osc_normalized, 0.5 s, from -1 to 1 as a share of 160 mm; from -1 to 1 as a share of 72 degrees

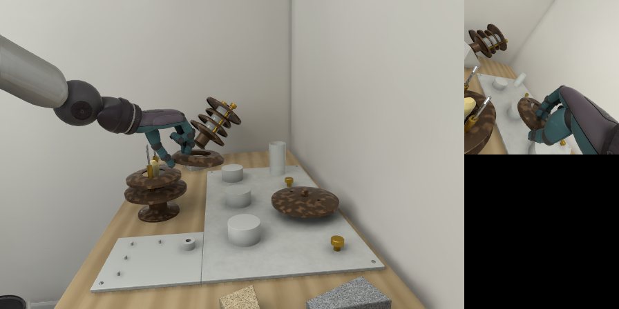R 544 303 1015, 26 39 -88, 48 74 47, 27, tips 16 11 126, 21 53 124, 5 53 123, -10 40 66, -21 39 60. Base. Camera 853 -296 1197, -29 91 -28, 95 29 -5

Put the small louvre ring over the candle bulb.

[-0.491, 0.170, 0.284, 0.011, -0.017, -0.261, 0.75, 0.000, 0.000, 0.000, 0.000, 0.000, 0.000, 0.000, 0.000, 0.000, 0.000, 0.000, 0.000, 0.000, 0.000, 0.000, 0.000, 0.000, 0.000]
